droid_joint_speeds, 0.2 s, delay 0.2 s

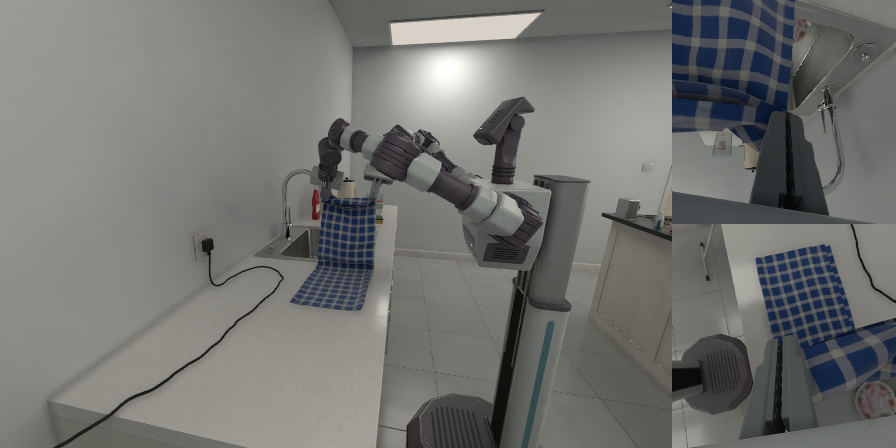R joints 136 39 -105 115 -45 31 -84, 466 -33 1192, 16 59 -79, 98 -3 17, 2. L joints 119 15 -98 66 -60 33 70, 642 -36 1185, 22 -58 -79, 98 10 19, 2. Torso joints 692. Camera 367 1038 1387, 20 -94 -26, -98 -21 1

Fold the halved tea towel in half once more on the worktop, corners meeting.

[0.01, 0.05, 0.00, -0.01, -0.02, 0.02, -0.05, 1.00, 0.00, -0.03, 0.01, -0.04, 0.01, 0.01, 0.01, 1.00, 0.000]
